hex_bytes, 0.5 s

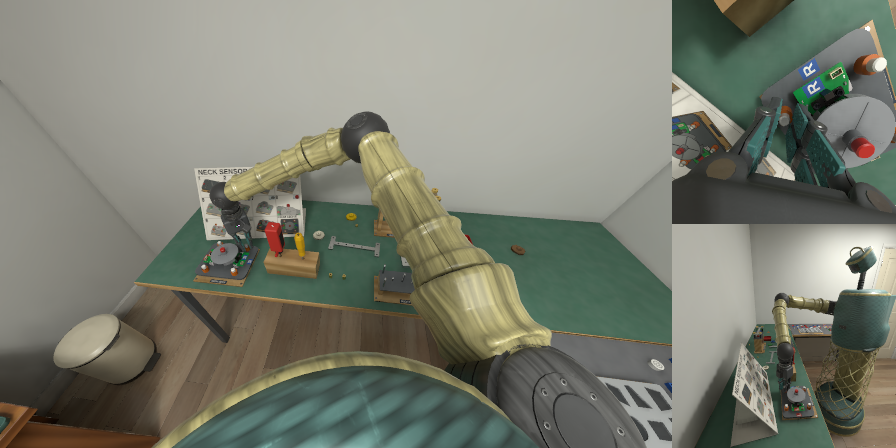R -357 666 584, 1 100 -1, -84 0 -54, 18. Base. Head -24 44. Camera 727, 0 69 72, 100 0 0

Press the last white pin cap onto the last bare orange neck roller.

87885F537800800800D77800800800800800
